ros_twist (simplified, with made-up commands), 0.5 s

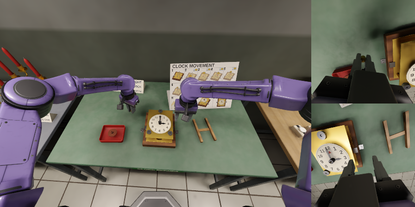R 486 -134 150, 1 1 -100, -7 -100 -1, 50. L 585 141 90, 0 0 -100, -47 -88 0, 14. Base. Head 0 50. Camera 127 -1 696, 64 0 -77, 0 -100 0

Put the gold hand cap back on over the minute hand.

right_twist: {linear: {x: -0.011, y: -0.166, z: -0.004}, angular: {x: 0.00, y: 0.00, z: 0.00}}
right_gripper: {position: 0.050}
left_twist: {linear: {x: -0.103, y: -0.185, z: 0.073}, angular: {x: 0.00, y: 0.00, z: 0.00}}
left_gripper: {position: 0.000}
cmd_vel: {linear: {x: 0.000, y: 0.000}, angular: {z: 0.000}}
head: {pan: 0.00, tilt: 0.00}
